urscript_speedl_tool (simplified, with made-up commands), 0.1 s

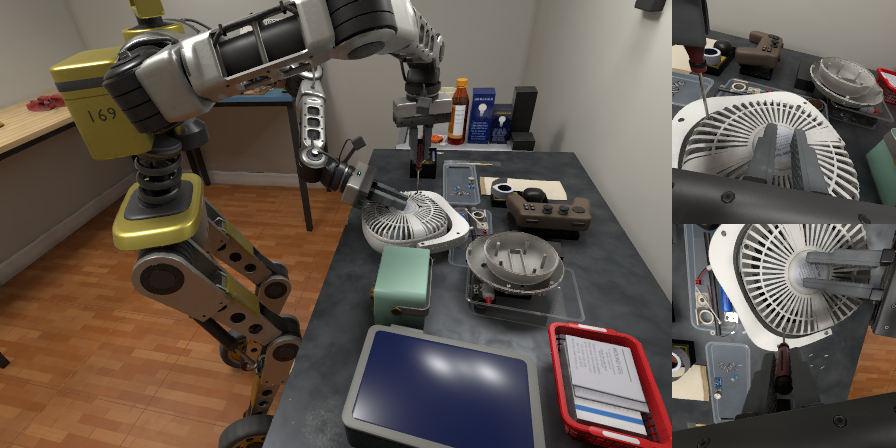R 155 354 760, 0 100 0, -100 0 -7, 14. L 104 428 685, 89 38 -24, -25 0 -97, 16. Base. Camera 1271, -5 57 82, 100 8 0

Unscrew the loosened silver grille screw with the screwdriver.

right: speedl(in_tool([0.002, 0.008, 0.020, 0.00, 0.00, 0.00]), a=5)
right: rq_move(254)
left: speedl(in_tool([0.000, 0.000, 0.000, 0.00, 0.00, 0.00]), a=5)
left: rq_move(219)
set_base([0.000, 0.000, 0.00])
